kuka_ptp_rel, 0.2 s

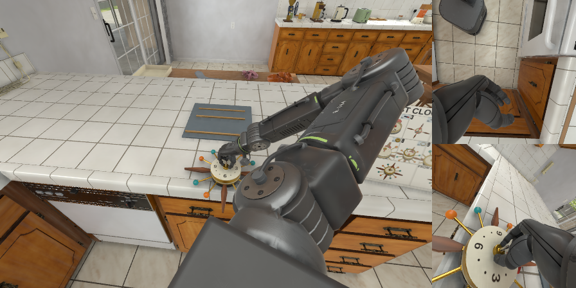R joints 51 118 -99 121 54 -7 33, 272 -493 68, 0 0 -100, 100 -1 0, 9, tips 13 24 105, 13 54 106, 5 37 60, -8 34 54, -18 33 49. L joints 11 97 -30 83 73 -62 -110, 382 714 170, 28 85 -44, 16 41 90, 21, tips 10 -18 104, 17 -47 105, 0 -56 107, -8 -34 51, -18 -31 46. Torso joints 849. Base. Head -62 43. Camera 91 -73 605, 35 -64 -68, -88 -47 0

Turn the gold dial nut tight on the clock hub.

R: PTP_REL {A1 8.97, A2 0.97, A3 -5.45, A4 1.31, A5 -3.94, A6 -5.63, A7 4.40}
R: GRIP(0.0)
R: SET_thumb({thumb_x 0.0, thumb_y 1.0, thumb_z -0.5})
R: SET_middle({middle_x 0.0, middle_y 0.2, middle_z -2.4})
R: SET_little({little_x 0.8, little_y 0.0, little_z -1.7})
L: PTP_REL {A1 0.00, A2 0.05, A3 -0.03, A4 0.03, A5 0.04, A6 0.03, A7 0.01}
L: GRIP(21.0)
